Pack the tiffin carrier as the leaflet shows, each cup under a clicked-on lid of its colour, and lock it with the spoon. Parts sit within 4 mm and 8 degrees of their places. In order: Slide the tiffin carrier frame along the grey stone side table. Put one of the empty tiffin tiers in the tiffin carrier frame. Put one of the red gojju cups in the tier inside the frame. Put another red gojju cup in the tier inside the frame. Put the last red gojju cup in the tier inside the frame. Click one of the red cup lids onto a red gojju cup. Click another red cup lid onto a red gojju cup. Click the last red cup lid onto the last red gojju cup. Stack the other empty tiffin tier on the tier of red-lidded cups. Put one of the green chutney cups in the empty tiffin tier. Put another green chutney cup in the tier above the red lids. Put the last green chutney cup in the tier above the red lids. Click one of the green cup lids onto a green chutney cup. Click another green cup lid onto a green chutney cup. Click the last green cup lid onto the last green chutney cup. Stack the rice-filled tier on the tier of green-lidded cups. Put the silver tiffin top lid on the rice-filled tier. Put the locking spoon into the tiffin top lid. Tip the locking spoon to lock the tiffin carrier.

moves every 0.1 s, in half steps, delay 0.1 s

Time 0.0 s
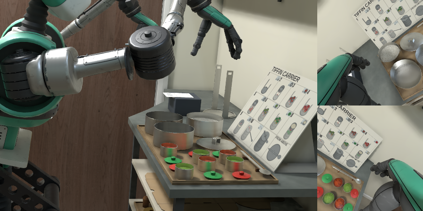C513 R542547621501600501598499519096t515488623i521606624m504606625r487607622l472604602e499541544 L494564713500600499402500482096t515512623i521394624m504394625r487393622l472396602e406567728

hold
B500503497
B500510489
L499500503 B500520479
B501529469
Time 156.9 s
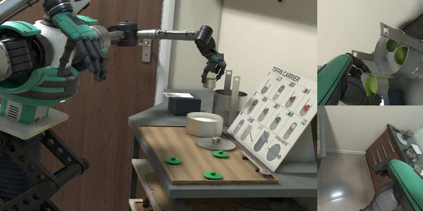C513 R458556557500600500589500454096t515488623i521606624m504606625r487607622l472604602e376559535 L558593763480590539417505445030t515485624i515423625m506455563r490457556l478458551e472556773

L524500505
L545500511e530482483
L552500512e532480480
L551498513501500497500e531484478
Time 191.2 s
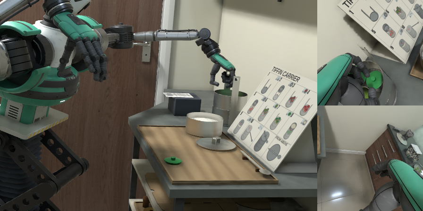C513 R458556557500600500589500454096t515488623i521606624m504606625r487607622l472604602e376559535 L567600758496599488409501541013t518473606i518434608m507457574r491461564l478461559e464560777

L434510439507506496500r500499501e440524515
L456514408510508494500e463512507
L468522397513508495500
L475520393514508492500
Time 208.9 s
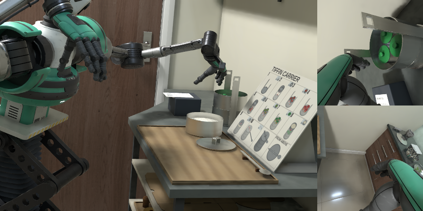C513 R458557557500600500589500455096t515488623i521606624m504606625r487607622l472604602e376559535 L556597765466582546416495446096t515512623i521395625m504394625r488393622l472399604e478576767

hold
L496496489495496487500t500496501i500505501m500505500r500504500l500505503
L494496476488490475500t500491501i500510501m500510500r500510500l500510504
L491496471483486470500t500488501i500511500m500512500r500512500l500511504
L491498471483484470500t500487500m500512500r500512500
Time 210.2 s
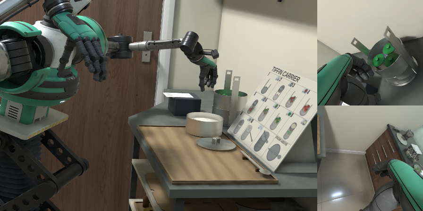C513 R458556557500600500589500455096t515488623i521606624m504606625r487607622l472604602e376559535 L553599751509598516437517425035t515479625i521429625m504429625r488429622l472428609e466569776

L492514477483486470500i500501500m500501500
L492516482483486470500t500496499i500504500m500503500e479564496
L492518482483486470500t500498500i500501500m500501500e478554494
L491516480483486470500
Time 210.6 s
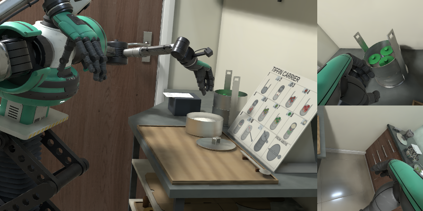C513 R458556557500600500589500455096t515488623i521606624m504606625r487607622l472604602e376559535 L553601745530595505450520416028t515475624i521432625m504432625r488432622l472430609e462578776

L490516478483486470500i500499500
L492516477484486472500
L494516476484484472500
L494518476483484470500
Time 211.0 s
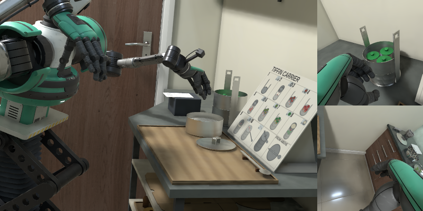C513 R458556557500600500589500455096t515488623i521606624m504606625r487607622l472604602e376559535 L551604740550587498464519409026t515474625i521433625m504433625r488432622l472430609e457588774

L491516475485486469500
L490516474485486469500e488530486
L492516473483486470500e490528487
L492516473483486470500e491532484
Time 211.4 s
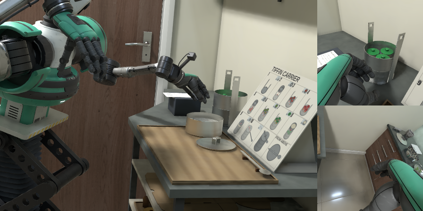C513 R458556557500600500589500455096t515488623i521606624m504606625r487607622l472604602e376559535 L550607735568573496479515403026t515474625i521433625m504433625r488432622l472430609e454596771

L492516473483486470500e493534479
L493516472483486470500
L493514472484486472500e490548466
L493514474486488476500e487556459
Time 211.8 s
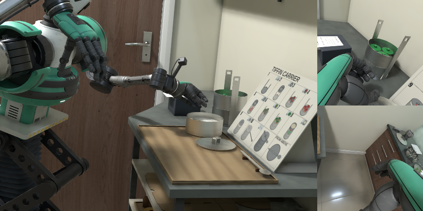C513 R458556557500600500589500455096t515488623i521606624m504606625r487607622l472604602e376559535 L549610728583555496491506401026t515474625i521433625m504433625r488432622l472430609e453603767

L496508484494494485500e489536472
hold
hold
L501500502498500501500
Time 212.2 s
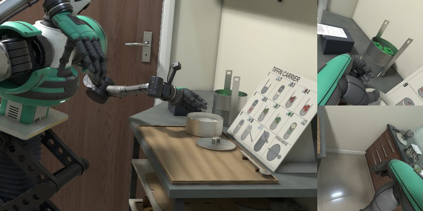C513 R458556557500600500589500455096t515488623i521606624m504606625r487607622l472604602e376559535 L549611725589545498497501400026t515474625i521433625m504433625r488432622l472430609e451610761

hold
L500498500500500500500
L500502500
L498518501e485514490
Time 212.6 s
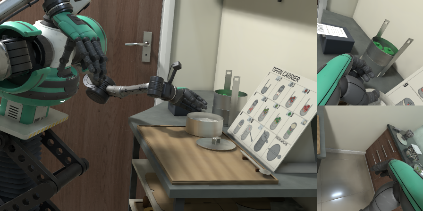C513 R458556557500600500589500455096t515488623i521606624m504606625r487607622l472604602e376559535 L549611725589545498497500400026t515474625i521433625m504433625r488432622l472430609e451611761

L499532503e474524482
L499536503e478518485
L501532502t500497500i500503500m500503500r500503500l500503500
L500522500t500494500i500505500m500505500r500505500l500505500
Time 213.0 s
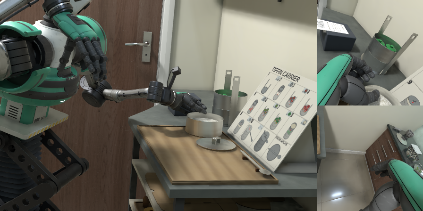C513 R458556557500600500589500454096t515488623i521606624m504606625r487607622l472604602e376559535 L549617725589545498497500400026t515474625i521433625m504433625r488432622l472430609e447614758

L500514500i500505500m500505500r500505500l500505500
L500506500t500495500i500505500m500505500r500505500l500505500
L500502500t500495500i500505500m500505500r500505500l500505500
Lt499495500i500506500m500505500r500505500l500505500
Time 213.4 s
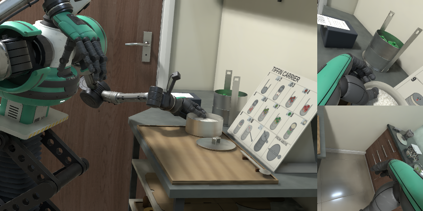C513 R458556557500600500589500455096t515488623i521606624m504606625r487607622l472604602e376559536 L549620725589545498497500400015t516468625i521438626m504438625r488437622l472435609e446614758

Lt499495500i500506500m500505500r500505500l501505500
Lt499495500i500506500m500505500r500505500l501505500
Lt499495500i500506500m500505500r500505500l500505500
Lt499494500i500502500m500505500r500505500l500505500
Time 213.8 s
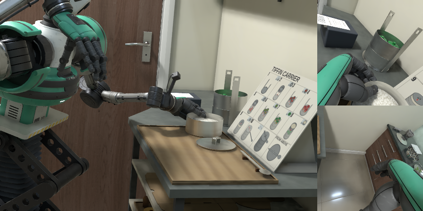C513 R458556557500600500589500454096t515488623i521606624m504606625r487607622l472604602e376559536 L549620725589545498497500400003t516463625i521445626m504444626r488444622l473442609e446614758

L500500500t501485494i499509496m500504498r500506500l500506500
Lt503469484i498517491m500508495
Lt504464478i498521489m500510493r501506497
Lt505462477i499522489m501511494r501508496
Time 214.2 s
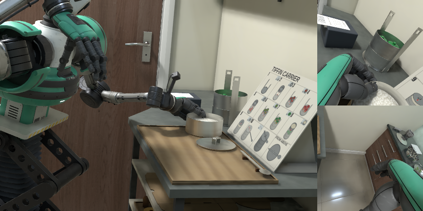C513 R458556557500600500589500455096t515488623i521606624m504606625r487607622l472604602e376559536 L549620725589545498497500400000t516459625i520447625m504446626r487448623l472448609e446614758

Lt506461476i501523488m501511494
Lt505462476
L500496500493500499500i498522488
L498494501484500500500
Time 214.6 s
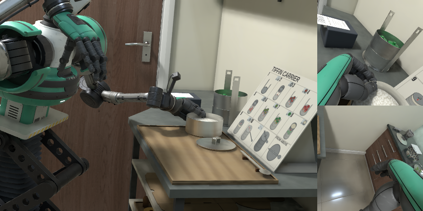C513 R458556557500600500589500454096t515488623i521606624m504606625r487607622l472604602e376559536 L549621725589545498497500400000t516459624i521447625m503447625r487448622l472449609e446614758

L498490501481500499500
L498484501481500499500
L500472500484500500500e503500501
L500460500487500501500i499520490r502510495e510498501
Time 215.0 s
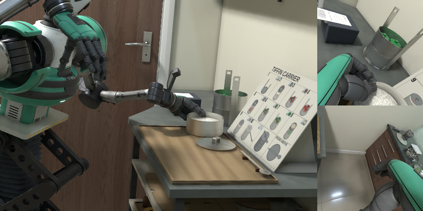C513 R459556557500600500589500455096t515488623i521606624m504606625r487607622l472604602e376559535 L549619725589545493497489401000t515460624i520449625m502447625r487447623l472449609e444615757

L498456501491500500500e511500499
L497460499491500500500e510500497
L498476501493500499500e506500499
hold
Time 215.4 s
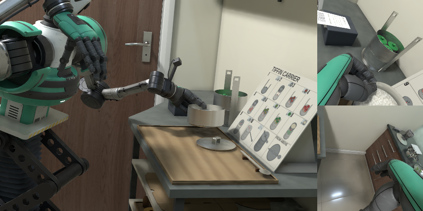C513 R459556557500600500589500455096t515488623i521606624m504606625r487607622l472604602e376559535 L549612725589545490497482402000t515460624i520449625m502447625r487447623l472449609e446615757

hold
hold
hold
hold
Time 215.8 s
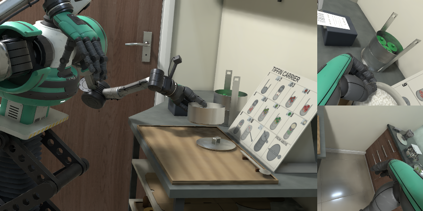C513 R459556557500600500589500454096t515488623i521606624m504606625r487607622l472604602e376559535 L549611726589545489497481402000t515460624i520449625m502447625r487447622l472449609e446615757

hold
L497496499
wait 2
L499498498
hold
L498482505497498499500t505461476i499519490r502511494
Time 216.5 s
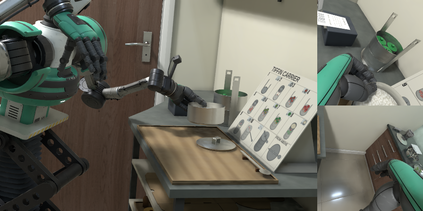C513 R458556557500600500589500455096t515488623i521606624m504606625r487607622l472604602e376559535 L549610725589545489497481402000t515460624i520449625m502447625r487447622l472449609e447615757

L495454516497494499500
L493436536498488501500
L491430562501480502500e524486510
L489430579503472501500e526480513
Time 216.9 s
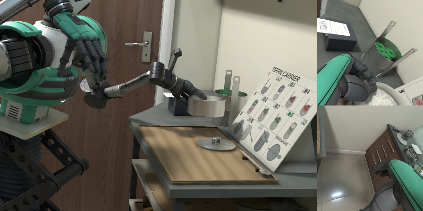C513 R459556557500600500589500454096t515488623i521606624m504606625r487607622l472604602e376559535 L548603729589545493502481402000t515460624i520449625m502447625r486447622l472449609e449615757

L488430585503470501500e529480511
L487436587504468503500e529480511
L489444591504464503500e526478513
L490462593504466500500e514480513
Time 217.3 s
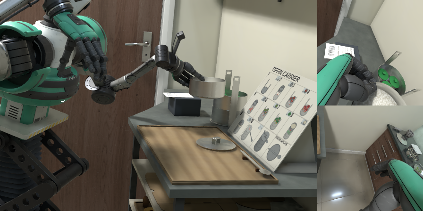C513 R458557557500600500589500455096t515488623i521606624m504606625r487607622l472604602e376559535 L546589748588546514523485404000t515460624i520449625m502447625r486447622l472449609e455610760

L491486590504470500500e495490512
L490504577503476501500
L493510557500482500500i499518491
L493510533500488500500
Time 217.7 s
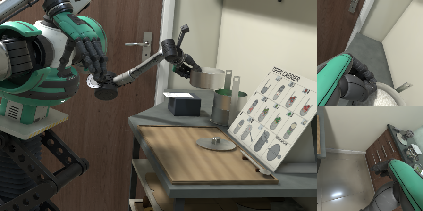C513 R459556557500600500589500455096t515488623i521606624m504606625r487607622l472604602e376559536 L544585768582546534543490410000t515460624i520449625m502447625r486447622l472449609e455607763

L496504514
hold
hold
L521502504497500495500
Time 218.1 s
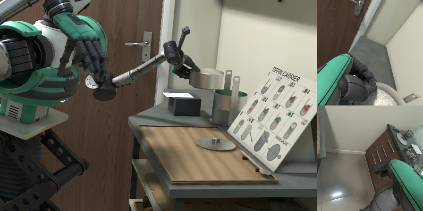C513 R459556557500600500589500454096t515488623i521606624m504606625r487607622l472604602e376559536 L543587773580546539548490413000t515460624i520449625m502447625r486447622l472449609e454608762

L544506510496500493500
L549506509e527490499
L542502506498500497500
L537500505r503512494
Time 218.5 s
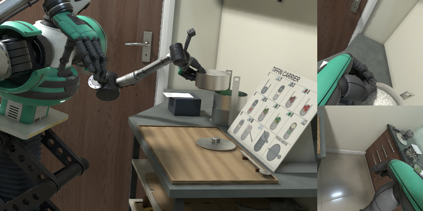C513 R459556557500600500589500455096t515488623i521606624m504606625r487607622l472604602e376559535 L551588774581545538548489413000t515460624i520449625m502447625r486447622l472449609e458607762

L534498504
L534498504
L536498503
L536498503
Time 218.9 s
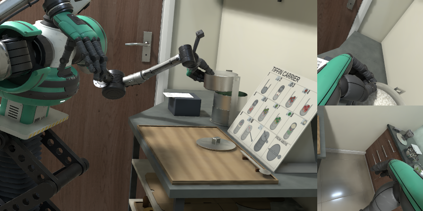C513 R458556557500600500589500455096t515488623i521606624m504606625r487607622l472604602e376559536 L559589775581544538548488413000t515460624i520449625m502447625r486447622l472449609e463605761

L536498503
L531500503e522490495
L526502501e519490496
L514500501
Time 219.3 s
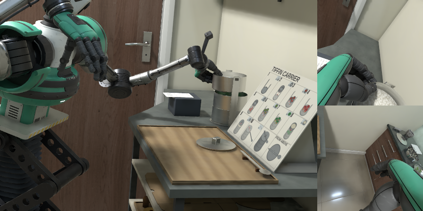C513 R459556557500600500589500454096t515488623i521606624m504606625r487607622l472604602e376559536 L567590776581544538548488413000t515460624i520449625m502447625r486447622l472449609e469603759

L504496500
hold
hold
L498502497i499517492r503512493
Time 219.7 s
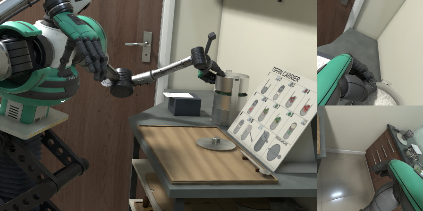C513 R459556557500600500589500454096t515488623i521606624m504606625r487607622l472604602e376559536 L570590776581544538547488413000t515460624i520449625m502447625r486447622l472449609e471602759

L498508497501500502500
L498510497
L499508498
L499508498
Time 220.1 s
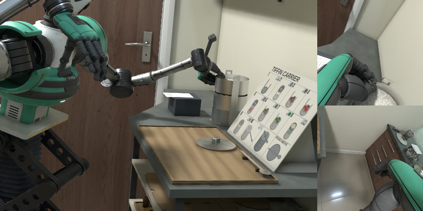C513 R459556557500600500589500455096t515488623i521606624m504606625r487607622l472604602e376559536 L570592776581545539548490413000t515460624i522449625m502447625r487447622l472449609e470603759

L497510499500500500500t503469484i498513494m502509495r501508496
L498508501t501489496i499505498m501503499r500503499
L500504500t500501500i500499500m500499500r500499500
Lt500501500m499498500r500498500l500498500
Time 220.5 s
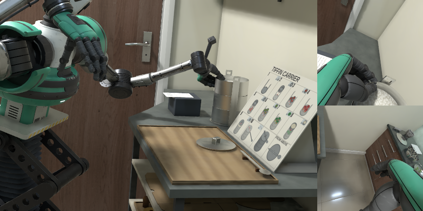C513 R458556557500600500589500455096t515488623i521606624m504606625r487607622l472604602e376559535 L569593776581544539548491413000t515460624i522448625m503447625r487448621l472449609e470603758

Lt499501500i500498500m499498500r500497500l500497500
Lt499501500i500498500m500497500r500497500l500496500
Lt499505500i500493500m500494500r500493500l500494500
Lt498511500i500489500m501490500r501490500l500489500
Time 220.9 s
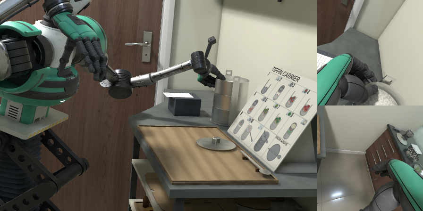C513 R458557557500600500589500454096t515488623i521606624m504606625r487607622l472604602e376559536 L570594776581545539548490413003t516463624i522446625m502444625r487445621l472446609e470604758

Lt498512499
Lt498511499i499494500m501495500r500495500l500492500
Lt498508499m501499500l500494500
Lt499505500r500499500l500496500
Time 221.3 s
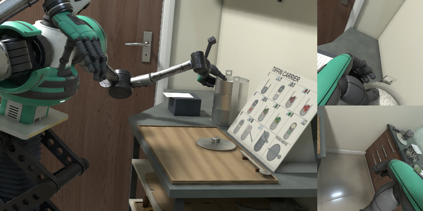C513 R458556557500600500589500455096t515488623i521606624m504606625r487607622l472604602e376559536 L570594776581545539548490413024t515474624i522436625m503435625r488435621l472436609e470604758

Lt499502501l500498500
Lt499500501
Lt499498501
Lt499497501
Lt499496500
Lt499496500
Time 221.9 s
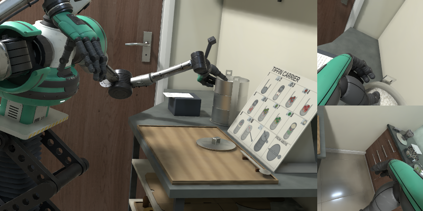C513 R458556557500600500589500455096t515488623i521606624m504606625r487607622l472604602e376559535 L570594776581545539548490413027t515477625i521435625m504435625r488434621l472432609e470604758

Lt499496500
Lt499496500
L501502502
hold
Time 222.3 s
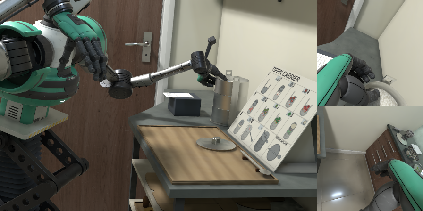C513 R458556557500600500589500455096t515488623i521606624m504606625r487607622l472604602e376559536 L570594776581545539548490413023t515473625i521435625m504435625r488434621l472432609e470604758

Lt498498499
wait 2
L498478501t498501499i500497500m500497500r500497500l500497500
L496456500t498502499
L477452499r500498500l500498500
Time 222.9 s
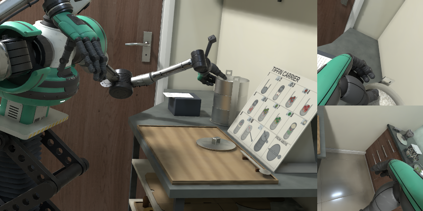C513 R458556557500600500589500454096t515488623i521606624m504606625r487607622l472604602e376559535 L570591776581545539548490413024t514472624i521433625m504433625r488432621l472430609e470603758

L459464496t501502500e483492519
L453476494t501501501e476496518
L461486496e477502513
L478496498
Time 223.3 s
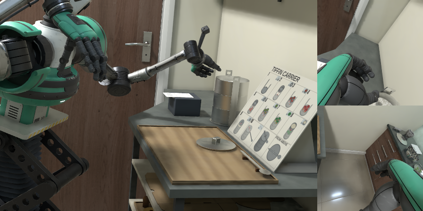C513 R458556557500600500589500455096t515488623i521606624m504606625r487607622l472604602e376559535 L561584775581545539547490413028t515475624i521432625m504432625r488431621l472429609e468602761

hold
hold
L500498500
hold
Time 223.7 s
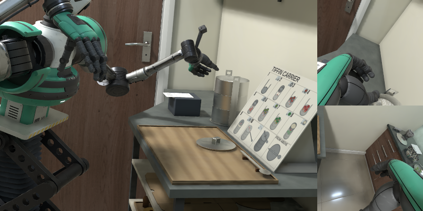C513 R458556557500600500589500454096t515488623i521606624m504606625r487607622l472604602e376559535 L560584775580545539548490413028t515475625i521432625m504432625r488431621l472429609e466602762

hold
hold
hold
L499498498
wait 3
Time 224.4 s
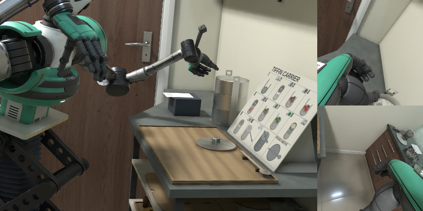C513 R458556557500600500589500455096t515488623i521606624m504606625r487607622l472604602e376559535 L560584775580545539548490413028t515475625i521432625m504432625r488431621l472429609e466602762

Lt500501500i500498501m500501500
Lt500509501i499489502m501508496r500505498l500501500
Lt500522502i497476502m501521478r501521485l503514495
Lt500531499i495469498m502521463r502527467l507529479
Lt500528497i495474496m501513460r502522454l507530461
Li498485497m501504473r502509465l504515460
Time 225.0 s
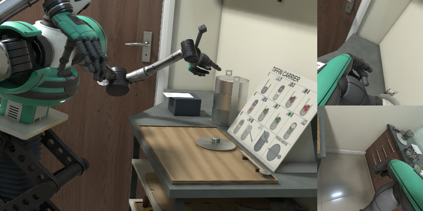C513 R458556557500600500589500455096t515488623i521606624m504606625r487607622l472604602e376559535 L560584775580545539548490413049t515495626i519409627m505452603r489452605l475446603e466602762

Li499495498r500501479l501504475
Lm500501495r500498494l500499488
Lr500499496
Ll500499497
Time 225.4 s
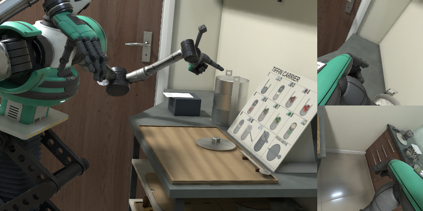C513 R458556557500600500589500455096t515488623i521606624m504606625r487607622l472604602e376559535 L560584775580545539548490413070t515511623i516398625m506456576r490460568l479462563e466602762

hold
Le498490508
Le492466527
L500498500e491444542
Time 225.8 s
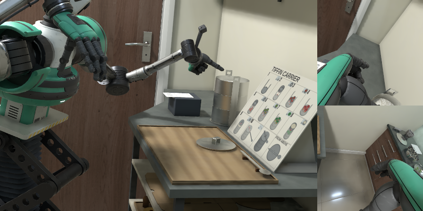C513 R458556557500600500589500455096t515488623i521606624m504606625r487607622l472604602e376559535 L560584775580545539548490413069t515512623i516399625m506456575r490460566l479461560e466601762

Le490434544
Le492430539
L502498499e492430534
Le494424531
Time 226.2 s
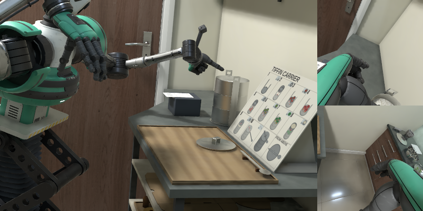C513 R458556557500600500589500455096t515488623i521606624m504606625r487607622l472604602e376559536 L560584775581545539548490413069t515512623i516399625m506456575r490460566l479461560e464588771

Le496422525
L501498497e497438515
Le498464508
hold
